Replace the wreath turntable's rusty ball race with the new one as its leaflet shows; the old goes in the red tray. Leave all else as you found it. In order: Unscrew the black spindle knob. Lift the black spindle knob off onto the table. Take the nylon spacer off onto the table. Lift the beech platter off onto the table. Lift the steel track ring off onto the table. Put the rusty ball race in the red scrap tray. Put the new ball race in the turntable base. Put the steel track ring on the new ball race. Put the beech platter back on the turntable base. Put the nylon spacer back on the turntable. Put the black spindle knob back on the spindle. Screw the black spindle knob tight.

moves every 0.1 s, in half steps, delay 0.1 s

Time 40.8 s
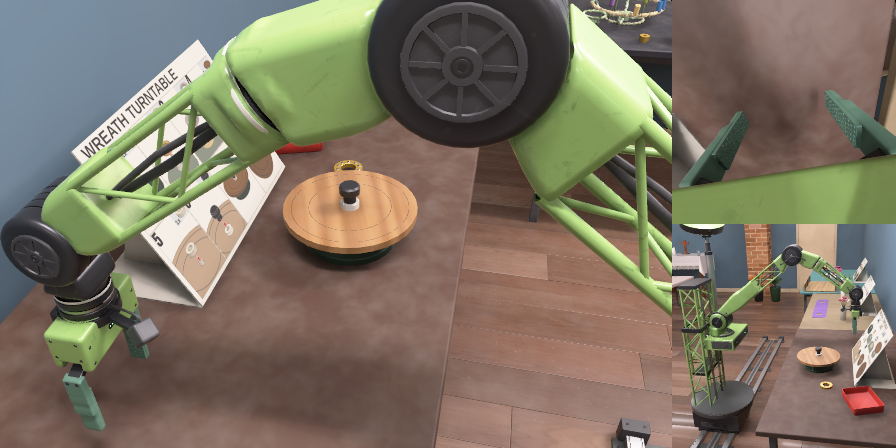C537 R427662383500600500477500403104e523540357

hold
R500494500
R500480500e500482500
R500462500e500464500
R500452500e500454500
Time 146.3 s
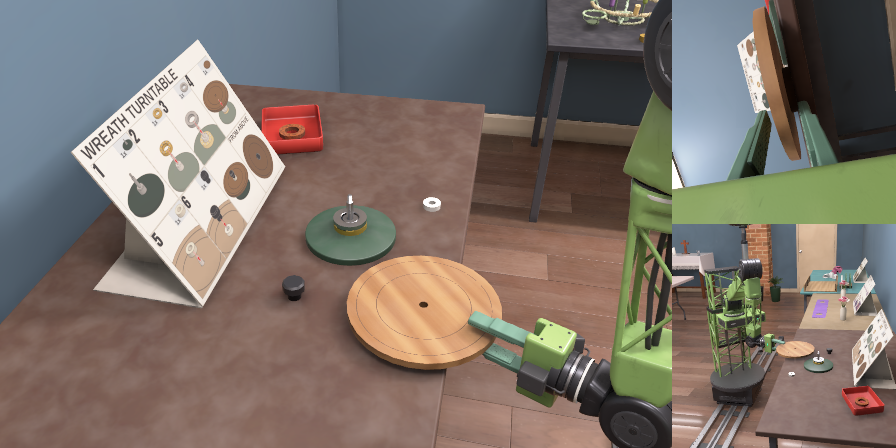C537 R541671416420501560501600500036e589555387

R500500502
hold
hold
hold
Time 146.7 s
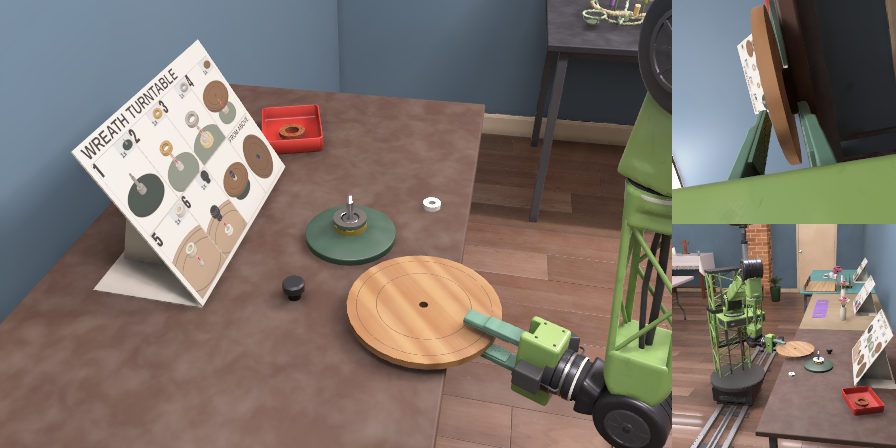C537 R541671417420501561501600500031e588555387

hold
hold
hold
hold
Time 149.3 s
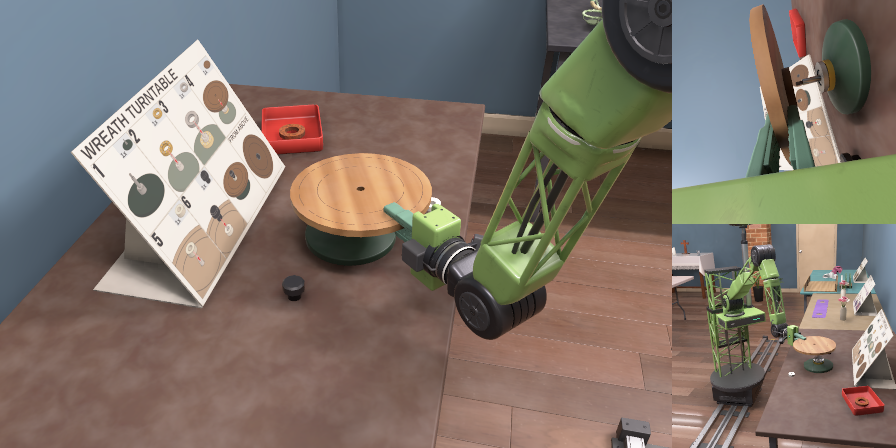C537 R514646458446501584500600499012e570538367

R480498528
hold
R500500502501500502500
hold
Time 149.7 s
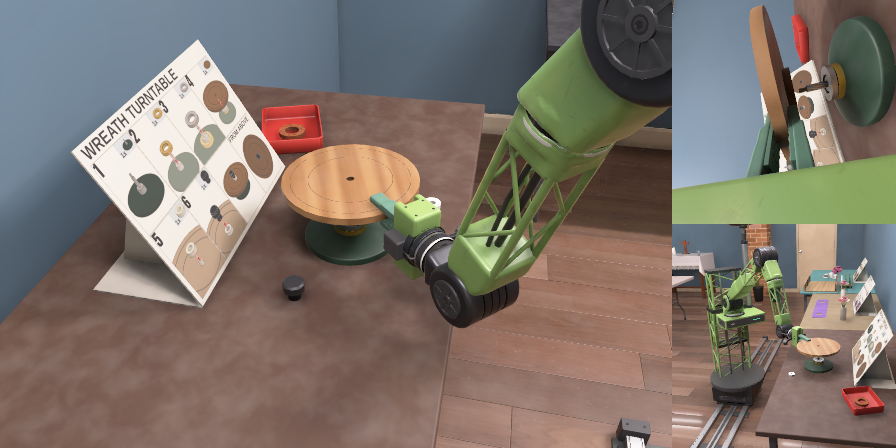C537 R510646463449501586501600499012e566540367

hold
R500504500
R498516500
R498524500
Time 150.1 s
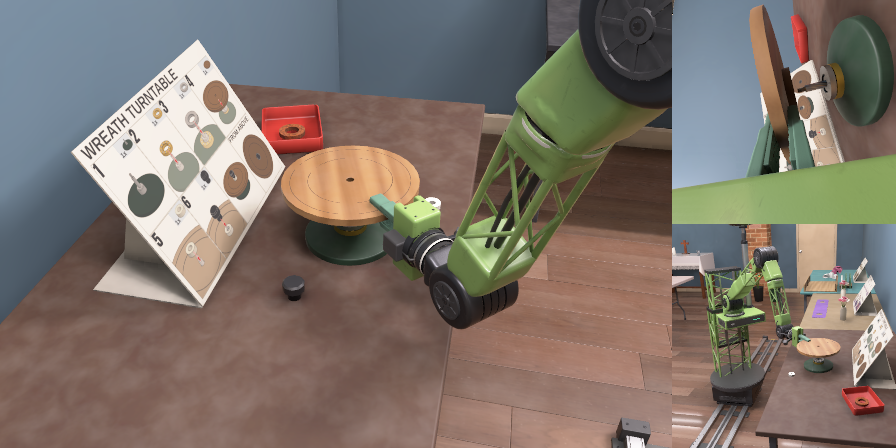C537 R510647463449501586500600499012e566541367

R500526500
R500524500
R500528500
R500528500
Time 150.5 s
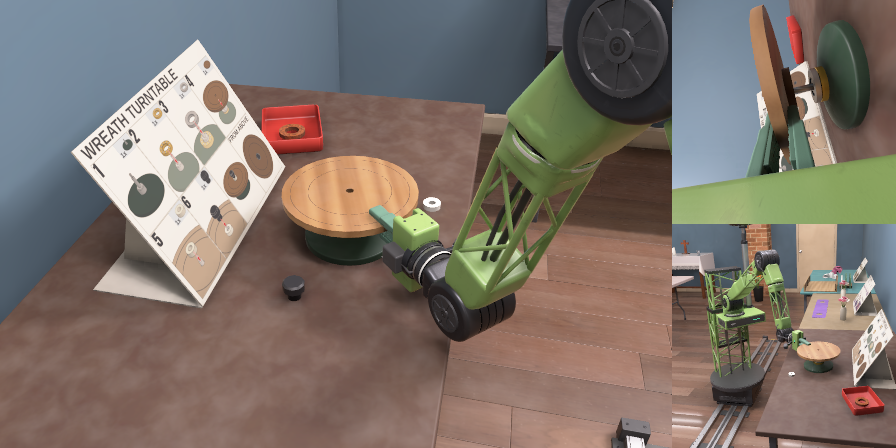C537 R510653463449500586500600500012e565545370

R500524500
R500524500
R500522500
R500512500
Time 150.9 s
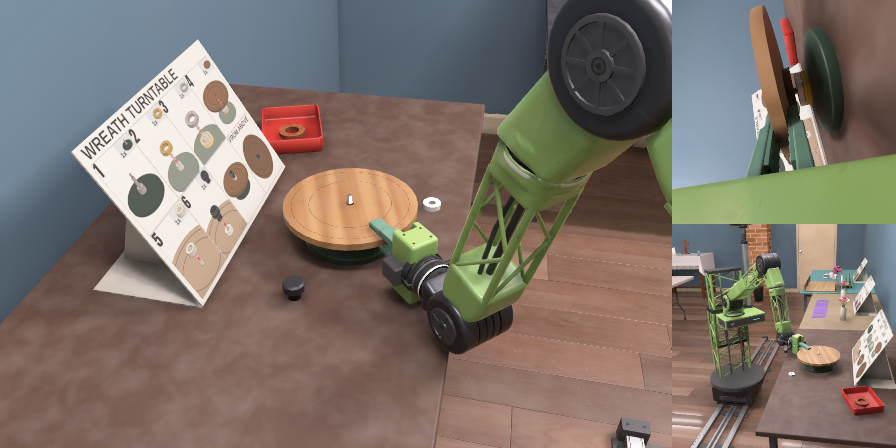C537 R510659463449501586500600499012e563550373

hold
hold
R500500502500500500522
R500502500499500498500
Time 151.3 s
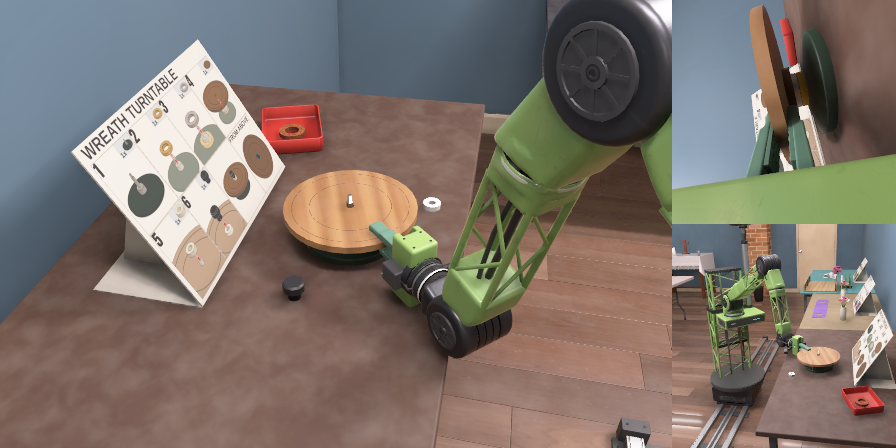C537 R510660463449500586500600500012e563552373

R500502500
hold
hold
hold
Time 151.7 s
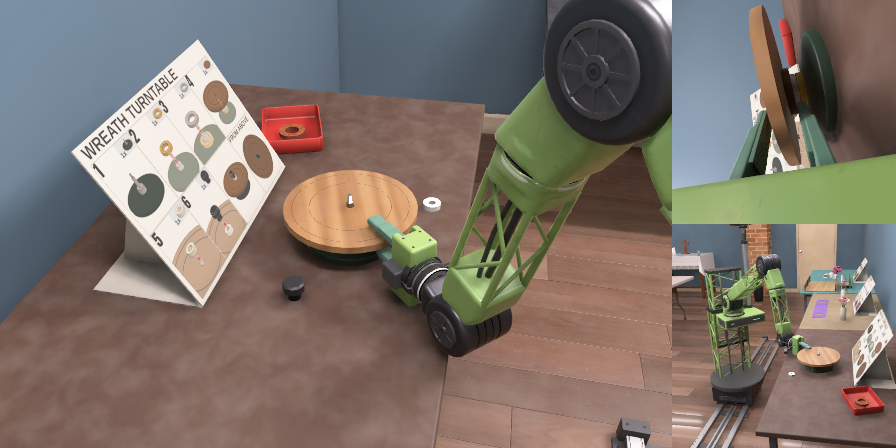C537 R510660463449501586501600499034e563552373

R503498497
R511500482
R521500466
R532500446
R540494434
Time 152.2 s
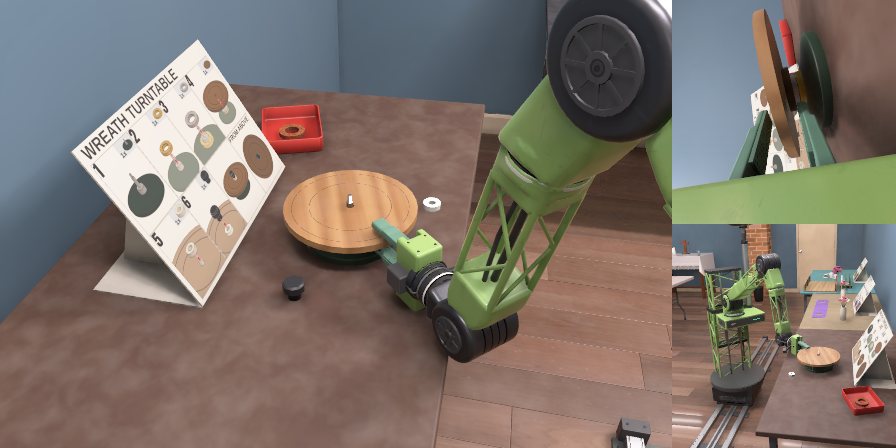C537 R512660460449501586501600499034e563550373

R537474437
R528454454
R517430482499500498500
R511426507493502494510
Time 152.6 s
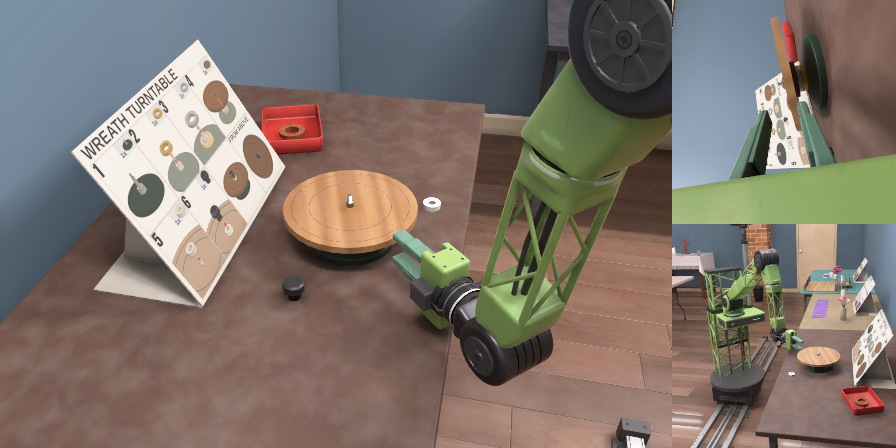C537 R520655447449501586501600499034e566542368

R509448529483504487500
R512484540474504479500
R515504545471504476500
R516510543471504476500
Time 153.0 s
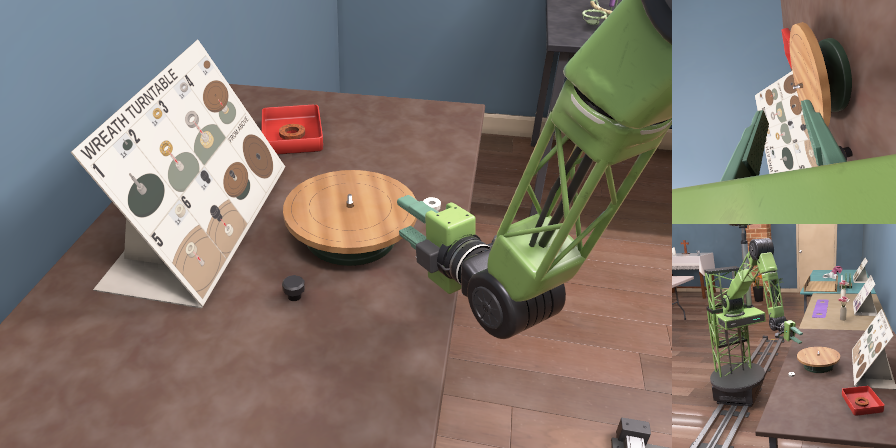C537 R522645452452515586510599488044e573528360

R514514541471502478500
R516518541469502478500
R518518542469502478500
R516520541469502478500
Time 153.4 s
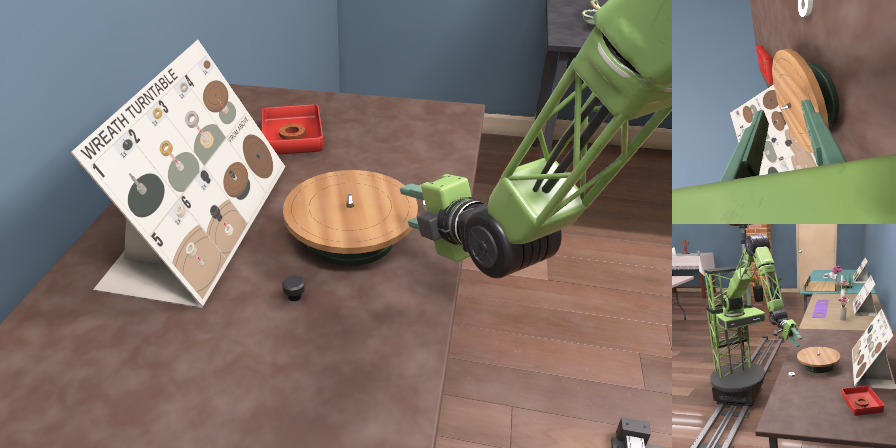C537 R525648461458541581525591468044e579522358

R516520541469502478500
R517518539468500479500
R519520540468500479500
R519518538468500479500
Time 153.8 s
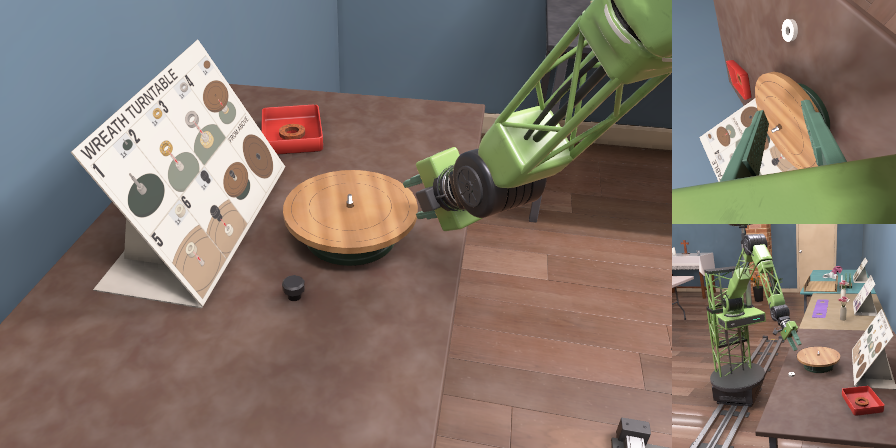C537 R529652470467564569538576448044e582522359

R511516532471500484500
R511512530475500485500
R514514533475500483500
R518516535471498482500
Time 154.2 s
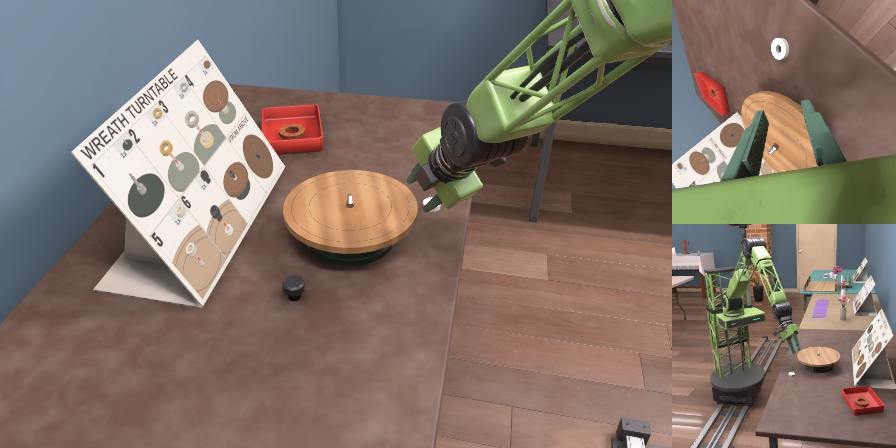C537 R532655477476581554547558434044e583527364

R519516538469498484500
R519518540467498483500
R517518539467498483500
R517520539467498485500
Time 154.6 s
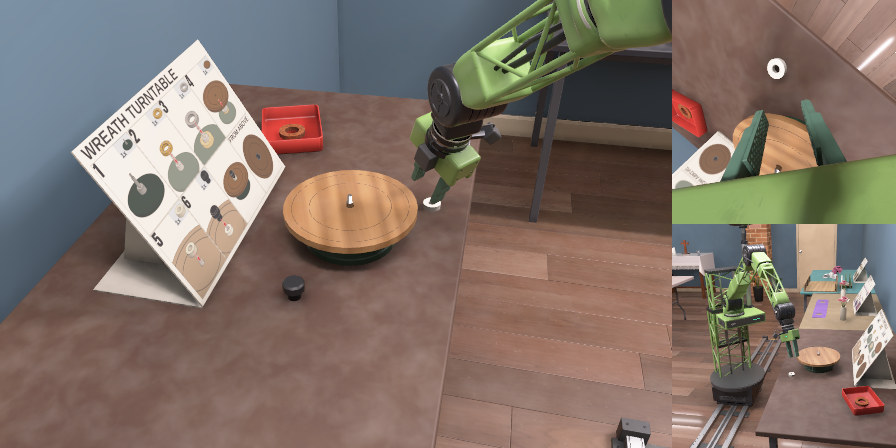C537 R536659485486593534554536424044e582538374

R517524539467498485500
R517532537469498486500
R514536533472498489500
R511538523479498493500
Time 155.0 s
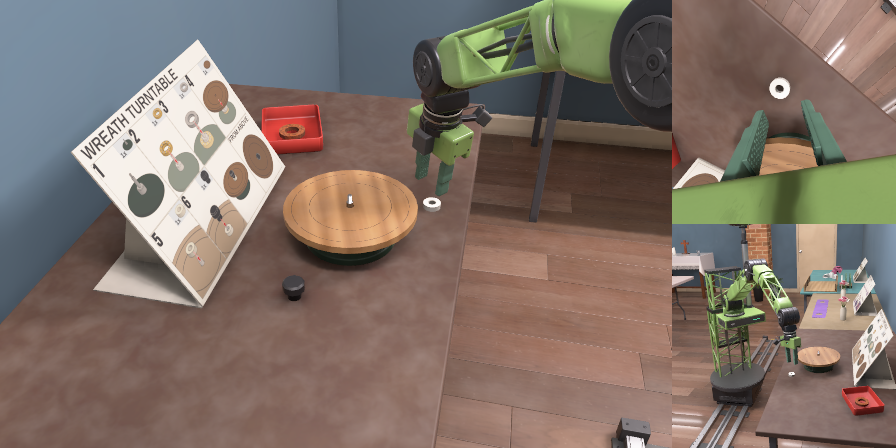C537 R540663494497599510558510419044e581559387

R505534512489500495500
R501518502
R500504500498500500500
hold
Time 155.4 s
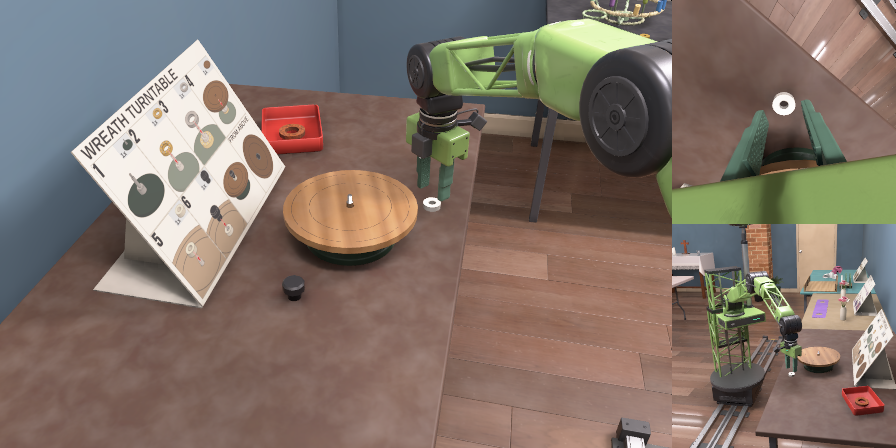C537 R541670497501600500558500419044e580573393

hold
R500514500
R498530500
R498536500
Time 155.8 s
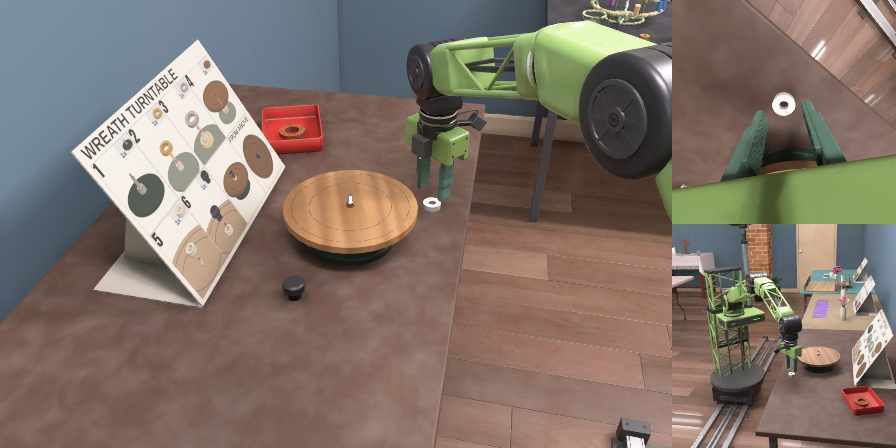C537 R541671497501600499558499419044e580574394

R500526500
R500516500
R500512500
hold
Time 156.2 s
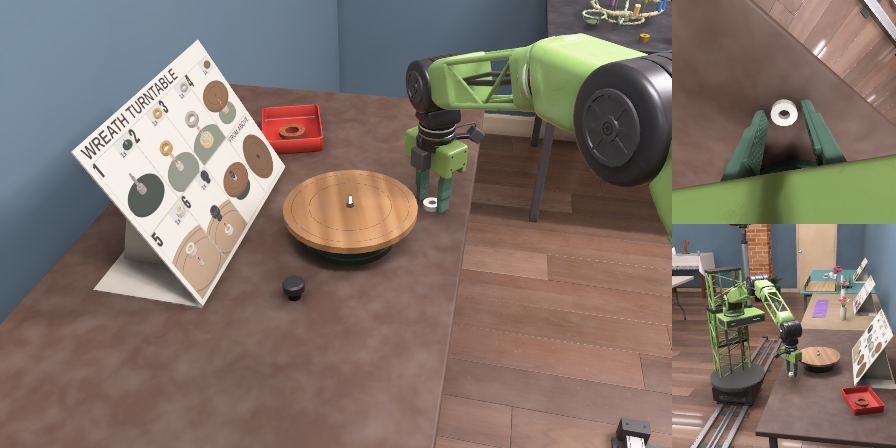C537 R541677497501600499558499419044e580577395

R500502500500500500460
R500502500500500500460
R500502500500500500460
R500500500500500500463
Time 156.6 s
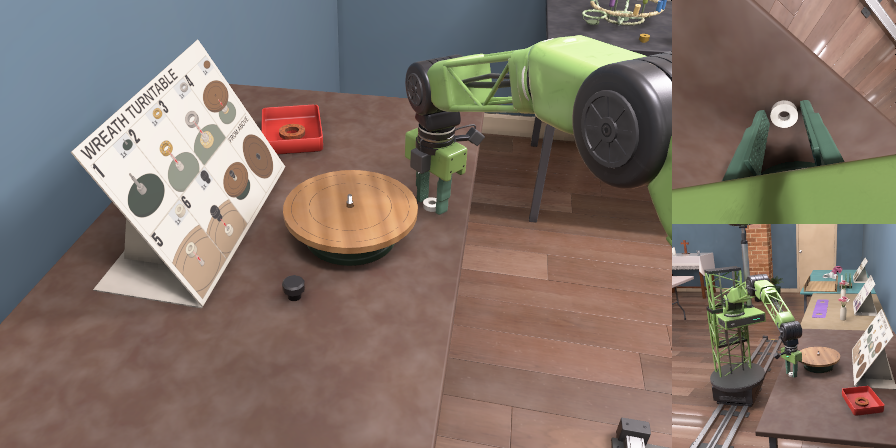C537 R541677497501600499558499419037e579577395

R500500500
hold
hold
hold
R500482500
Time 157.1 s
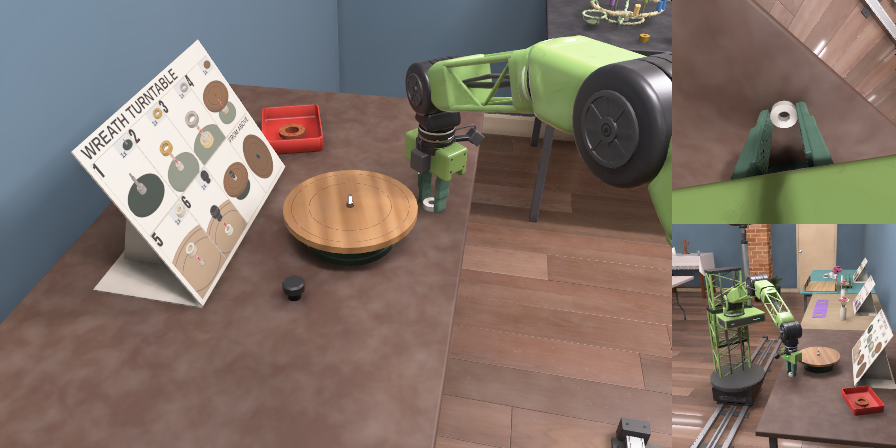C537 R541677497501600499558499419031e580577395

R500462500
R500436500
R494422499500498500500
R473422485500490500500
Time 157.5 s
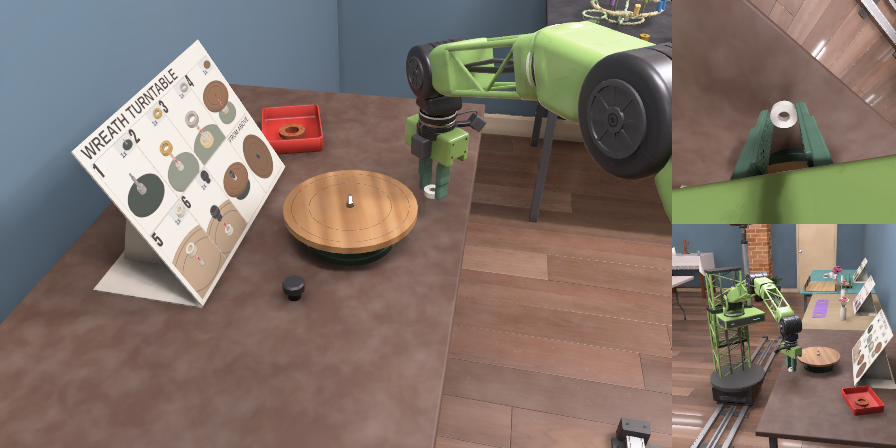C537 R541668497501600499559499419031e580574393

R446436470500480500500
R424458458500470500500
R417474454500466500500
R411488451500466500500
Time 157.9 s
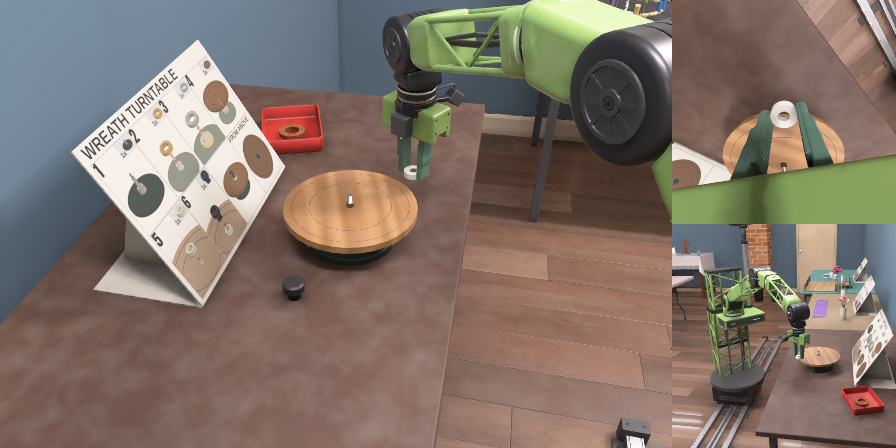C537 R529656490501600500571500430031e575566388

R411490451500468500500
R415490454500468500500
R422494457500470500500
R440496468500476500500
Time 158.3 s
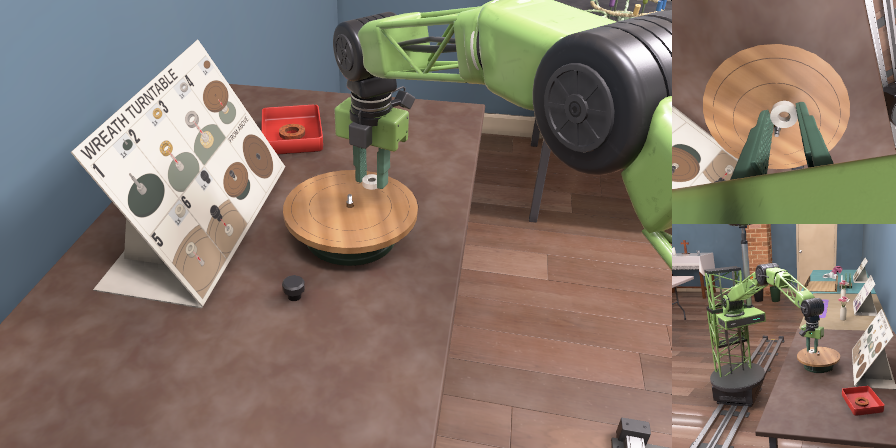C537 R510654480501600500586499449031e564564381

R458496477500484502500
R480500489
hold
R498498500500500500500
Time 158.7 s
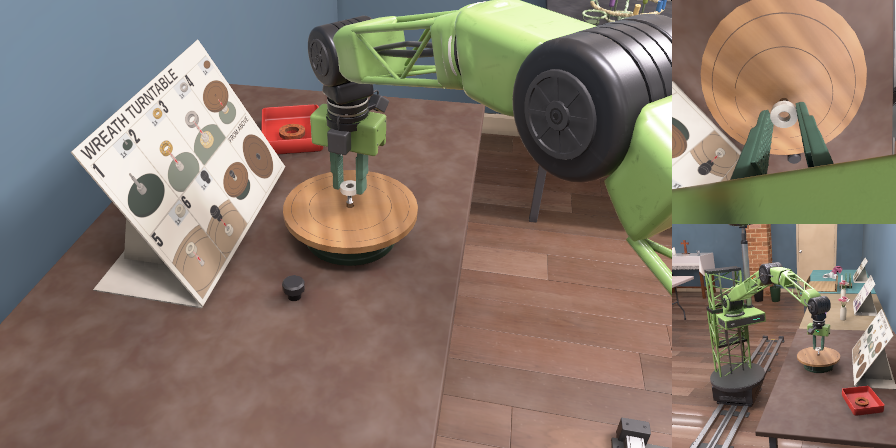C537 R503653476500600500591500458031e559563378

hold
R500502500
R500512500
R500522500
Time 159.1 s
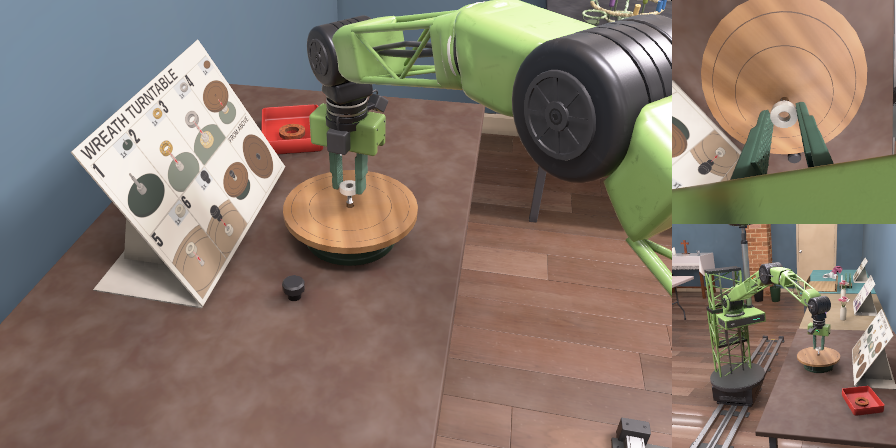C537 R503653476500600500591500458031e559563378

R500528500
R500526500
R500524500
R500520500
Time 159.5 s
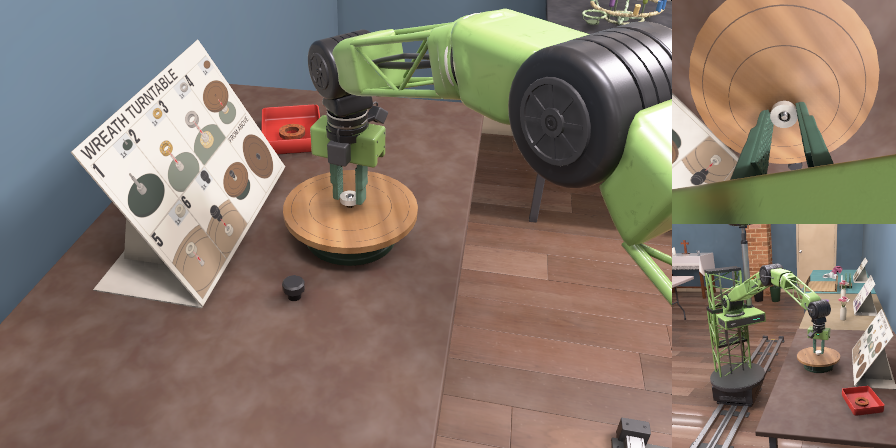C537 R503659476500600500591500458031e558565379

R500510500
hold
R500500500
hold
R500500500500500500511
hold
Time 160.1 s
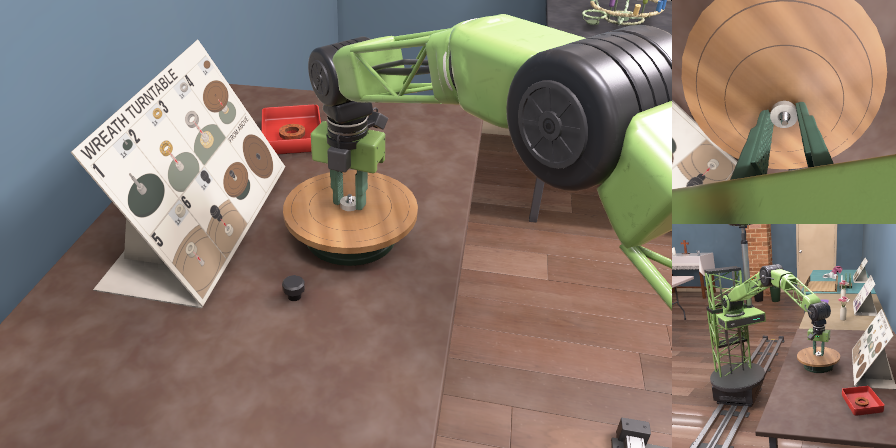C537 R503661476500600500591500458031e558566379

hold
hold
hold
hold
R498480500500498500500
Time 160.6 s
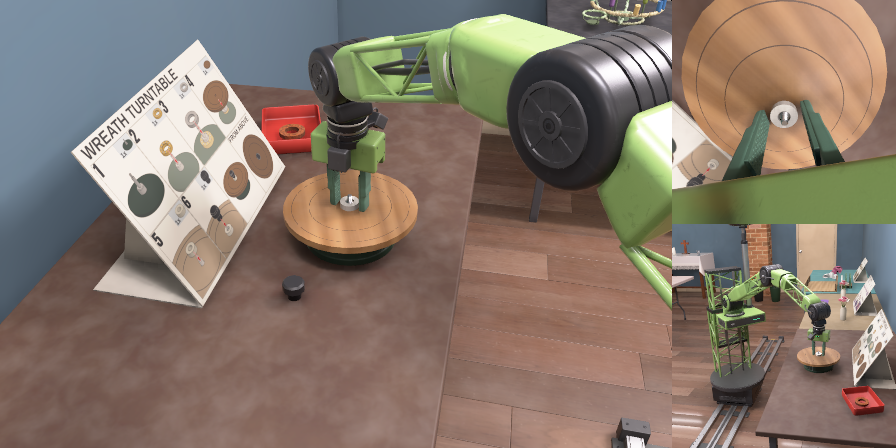C537 R503661476500600500591500458042e558566379

R496462493500496500508
R480458466500486500500
R462470437500474500500
R451488417500466500500
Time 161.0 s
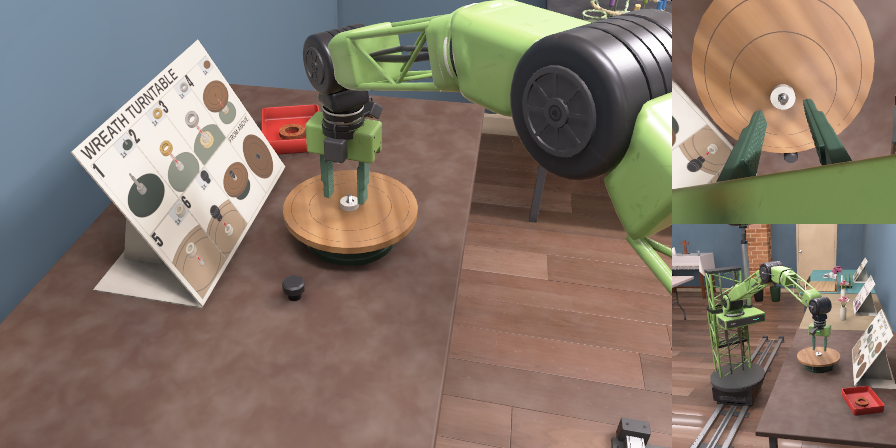C537 R500654471500600500594500465050e558562377

R450502413500464500500
R448516412500464500500
R448520412500462500500
R451526417498464500500
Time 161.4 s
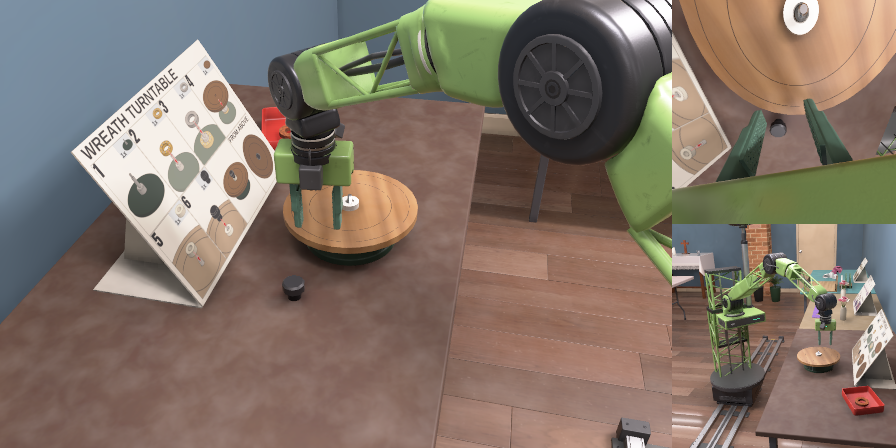C537 R488656453500600501600500491050e552551366

R453532424498468500500
R468538447500478500500
R483532469500488500500
R495520488
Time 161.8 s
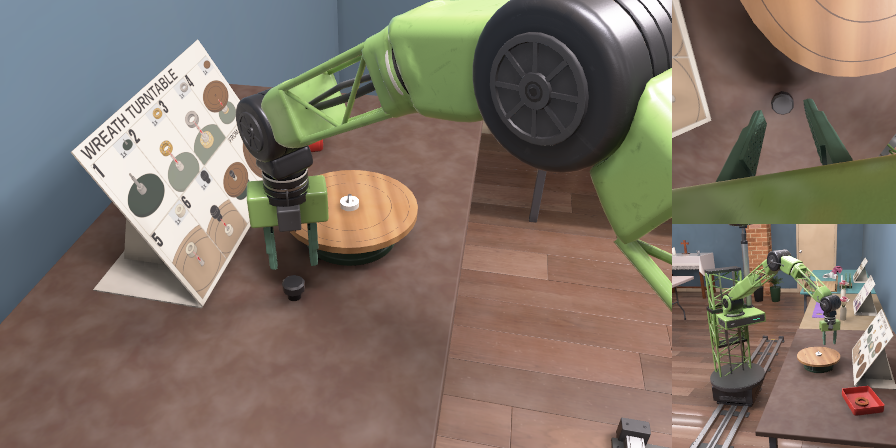C537 R480662439500600501599499511050e545547358

hold
R498500500500500500500
hold
hold
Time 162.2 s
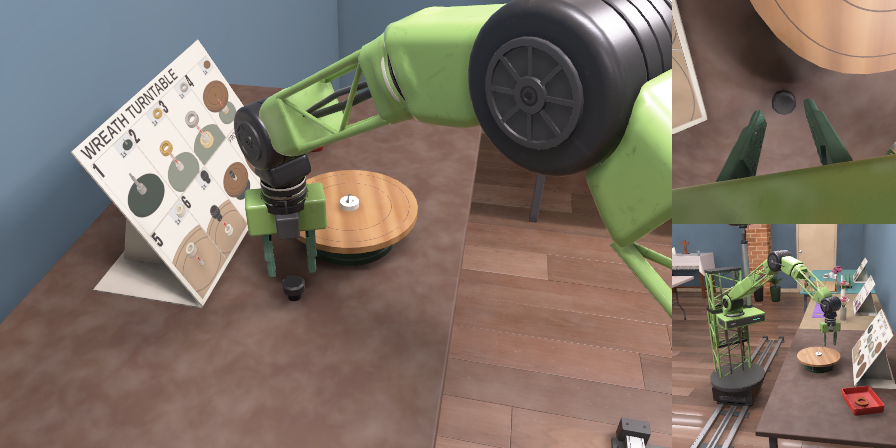C537 R480664438501600500599499512050e544548358

hold
R500502500500506500500
R500508500500512500500
R500514500500518500500
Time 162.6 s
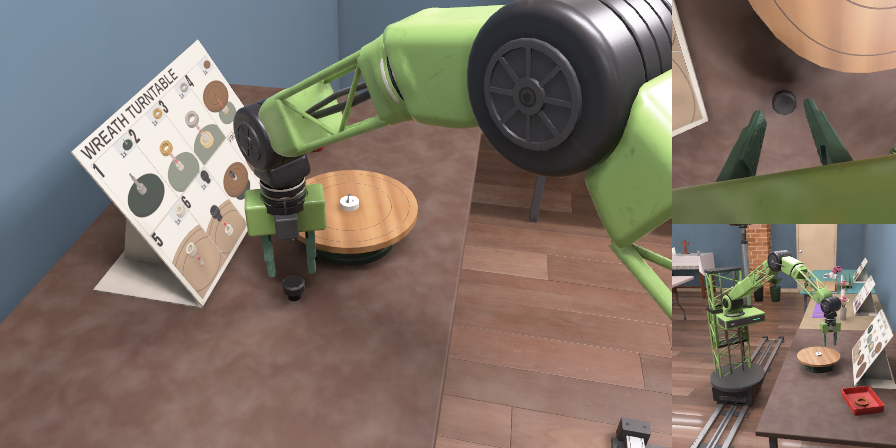C537 R480664438501600500600499509050e544548358

R500520500500524500500
R500528500500520500500
R500534500500512500500
R500532500500506500500
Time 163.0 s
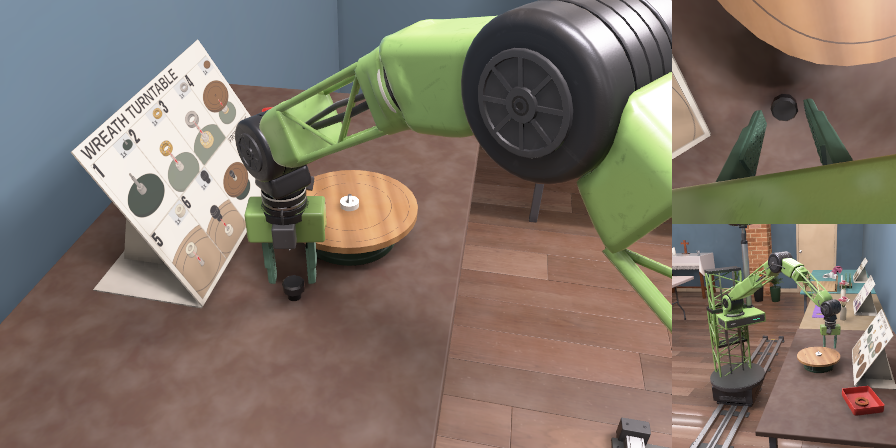C537 R480670438501600500600499495050e543550359

R500524500
R500514500
R500510500
hold
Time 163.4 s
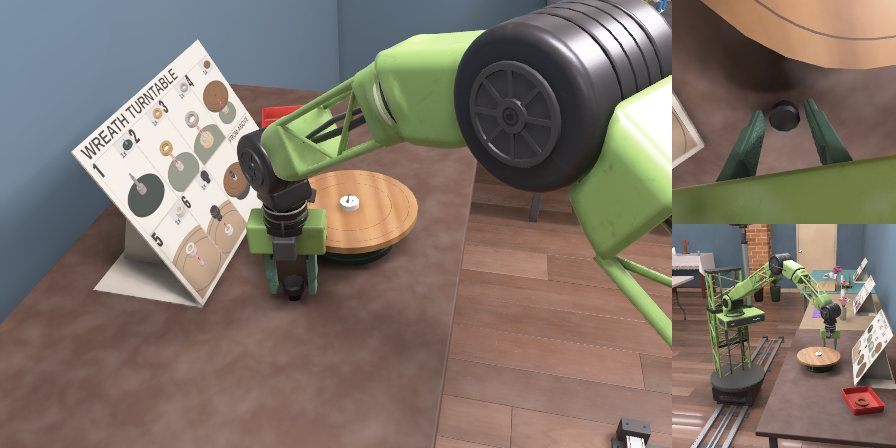C537 R480674438501600500600499493050e542553360

hold
R500500500500500500460
R500500500500500500460
R500500500500500500460
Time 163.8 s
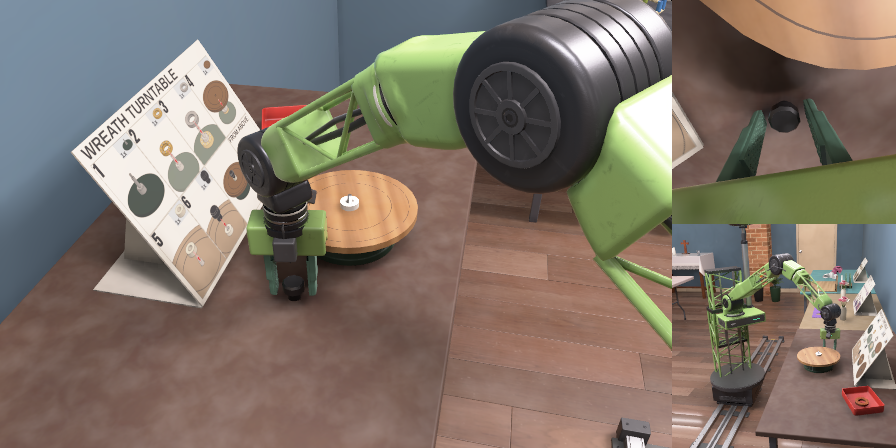C537 R480674438501600500600499493046e542553360

R500500500500500500460
hold
hold
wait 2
R500482500
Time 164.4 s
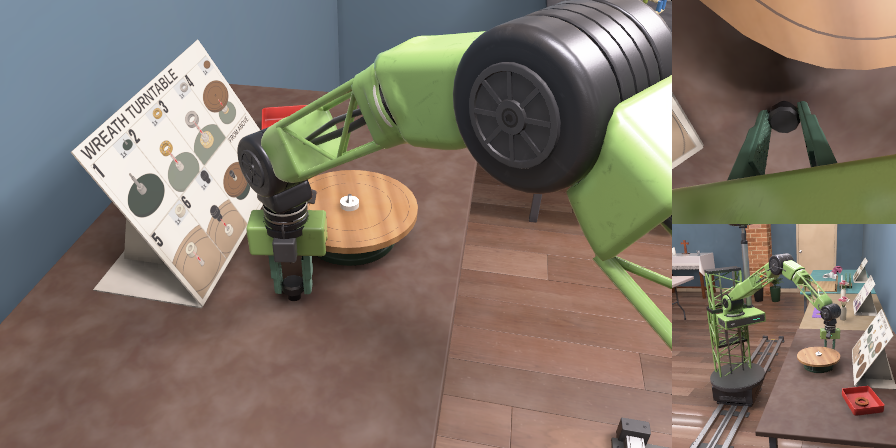C537 R480675438501600500600499493035e542553360

R500462500
R503436505
R507424512500498500500
R522426535500490500500
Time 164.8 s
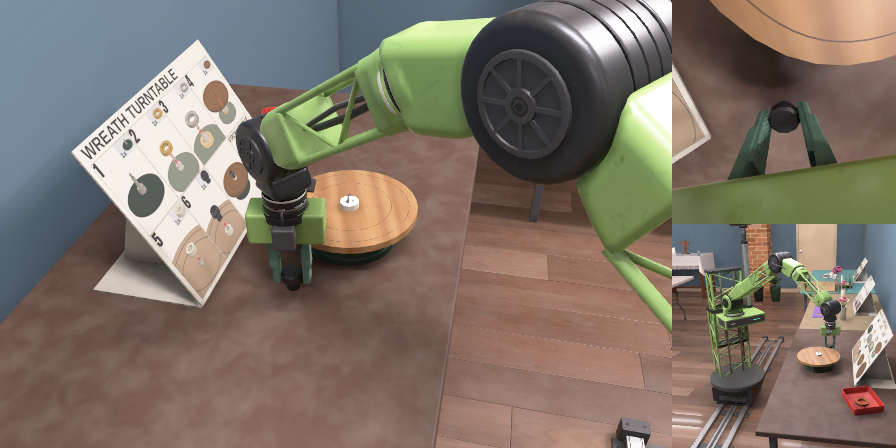C537 R480667438501600500600499493035e544549359

R535440558500484500500
R546458578498480500500
R549466583500478500500
R551474585500478500500
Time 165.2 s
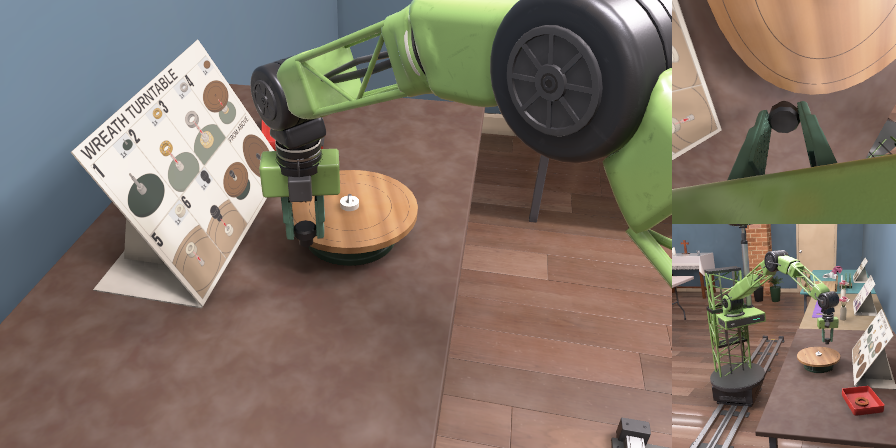C537 R486654449501600500600499504035e550548362

R551476583500478500500
R550478581500480500500
R543480573500482500500
R533484556502484500500
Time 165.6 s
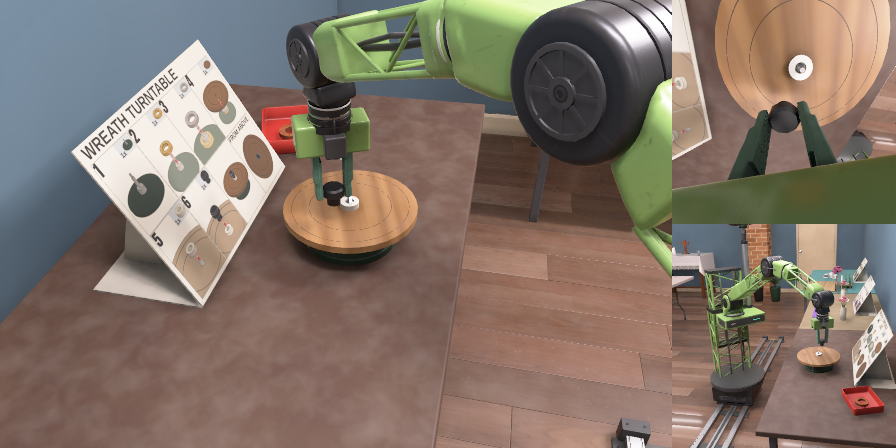C537 R497648467501600500598500520035e556556372

R524490537502488500500
R512494519
hold
hold
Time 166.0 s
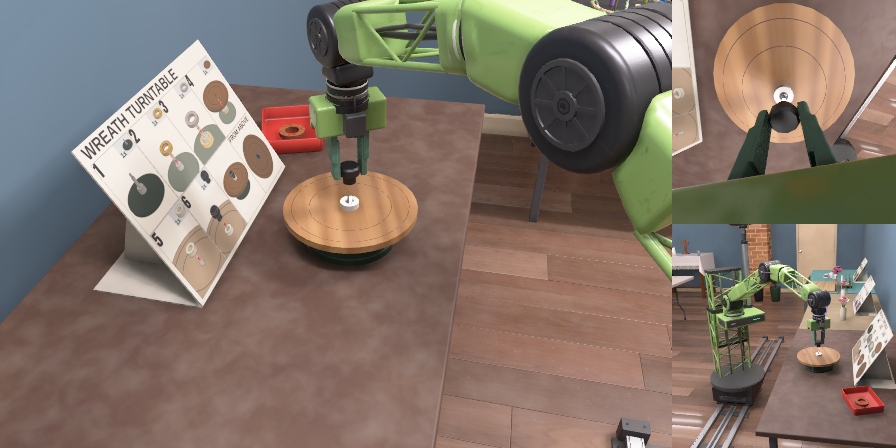C537 R503646476500600500596500528035e559561377

hold
R500514500
R500526500
R500534500
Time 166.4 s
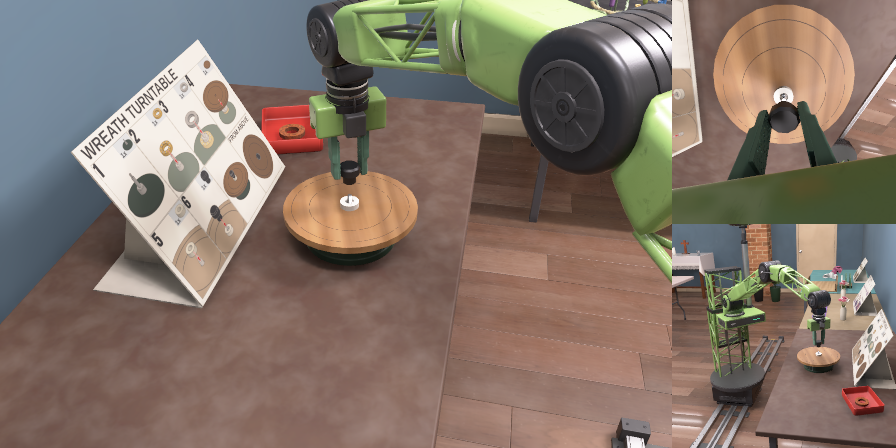C537 R503646476500600501596500528035e559561377

R498530500
R498524500
R500518500
R500510500
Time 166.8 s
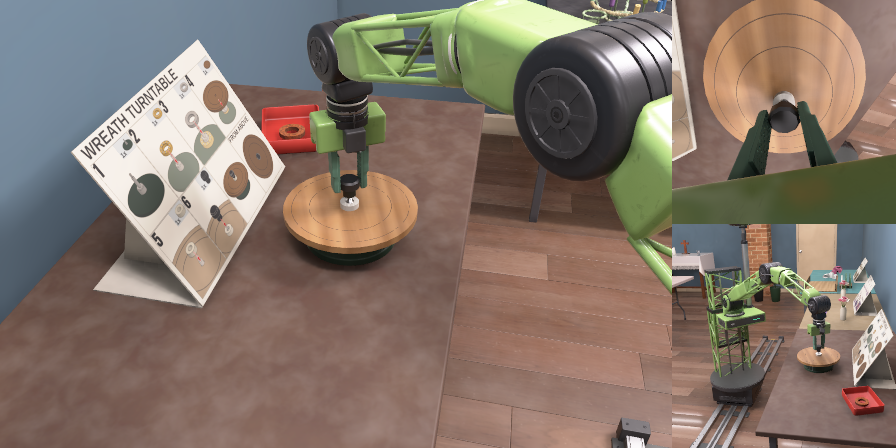C537 R502653476500600500596500528035e559563378

R500504500
hold
hold
R500500500500534500500
R500500500500568500500
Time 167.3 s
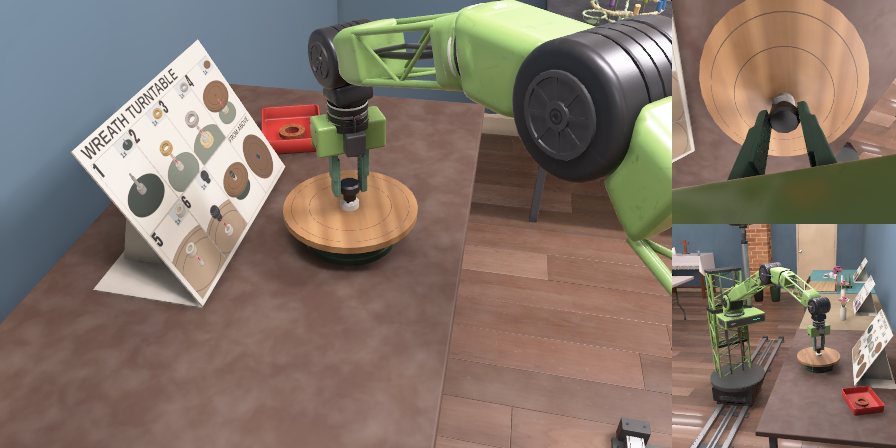C537 R503654476500600500596500528035e559564378

R500500500500580500500
R500500500500580500500
R500500500500582500500
R500500500500582500500
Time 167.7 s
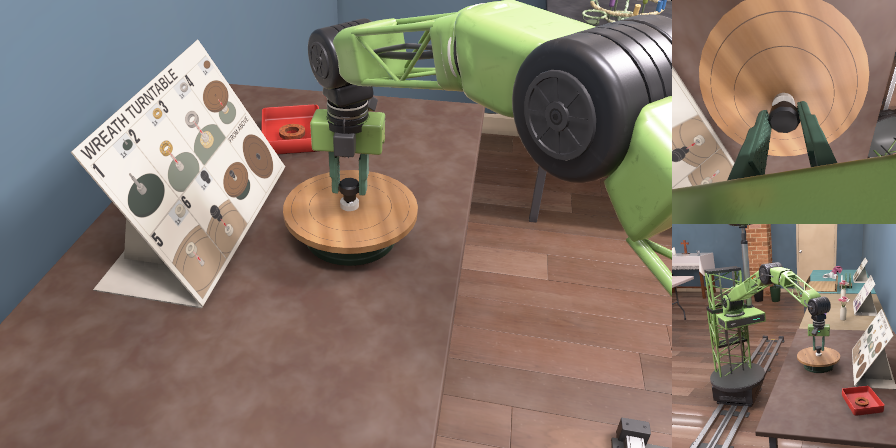C537 R503654476500600500597500474035e559564378

R500500500498582500500
R498500500498582500500
R498500500500582500500
R498500500500582500500
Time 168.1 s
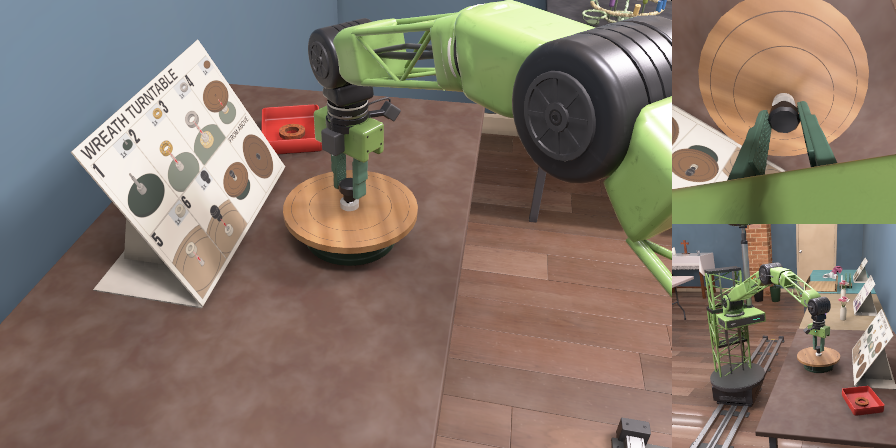C537 R503654476500600500564500424035e559564378

R500500500498580500500
R500500500498580500500
R498500500498582500500
R498500500498582500500
